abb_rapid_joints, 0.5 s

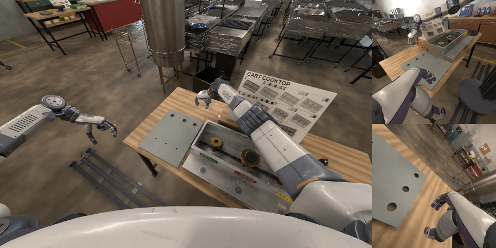R joints 67 5 -54 20 76 -51 -58, 758 -112 923, 8 -10 -99, 56 83 -4, 53, tips 15 12 124, 23 81 125, 6 81 125, -10 40 66, -21 39 60. L joints 41 68 -48 77 121 -85 -53, 441 391 1011, -44 -23 -87, -47 88 0, 72, tips 15 -3 124, 24 -90 125, 7 -90 125, -10 -40 66, -21 -39 59. Torso joints 819. Base. Head 0 52. Camera 126 0 1523, 62 0 -79, 0 -100 0
T_ROB_R: MoveAbsJ [66.7,4.8,-53.7,20.4,75.6,-51.3,-57.5], vmax, fine, tool0;
T_ROB_R: g_MoveTo 53.2;
T_ROB_R: Set_thumb [15.3,12.5,124.0];
T_ROB_R: Set_index [23.4,80.7,125.4];
T_ROB_R: Set_middle [6.1,80.5,125.1];
T_ROB_R: Set_ring [-10.0,40.4,66.4];
T_ROB_R: Set_little [-21.5,39.3,59.9];
T_ROB_L: MoveAbsJ [41.4,68.4,-48.3,77.5,121.3,-85.5,-53.1], vmax, fine, tool0;
T_ROB_L: g_MoveTo 72.2;
T_ROB_L: Set_thumb [14.8,-2.8,124.5];
T_ROB_L: Set_index [24.2,-90.1,125.2];
T_ROB_L: Set_middle [6.6,-90.1,125.3];
T_ROB_L: Set_ring [-9.9,-40.2,65.7];
T_ROB_L: Set_little [-21.1,-39.1,59.5];
Set_torso [819.0];
Set_base [0.0,0.0,0.0];
Set_head [-0.1,52.0];

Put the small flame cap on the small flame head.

T_ROB_R: MoveAbsJ [65.9,5.2,-54.0,21.5,75.0,-50.4,-57.0], vmax, fine, tool0;
T_ROB_R: g_MoveTo 53.3;
T_ROB_R: Set_thumb [15.4,12.4,124.0];
T_ROB_R: Set_index [23.4,80.8,125.4];
T_ROB_R: Set_middle [6.1,81.0,124.9];
T_ROB_R: Set_ring [-10.1,40.5,65.8];
T_ROB_R: Set_little [-20.7,39.3,59.4];
T_ROB_L: MoveAbsJ [41.3,68.4,-48.3,77.5,121.4,-85.4,-53.1], vmax, fine, tool0;
T_ROB_L: g_MoveTo 72.7;
T_ROB_L: Set_thumb [14.9,-2.3,124.4];
T_ROB_L: Set_index [24.2,-90.2,125.2];
T_ROB_L: Set_middle [6.5,-90.8,125.2];
T_ROB_L: Set_ring [-10.0,-40.2,65.5];
T_ROB_L: Set_little [-21.6,-39.2,58.9];
Set_base [0.0,0.1,0.0];
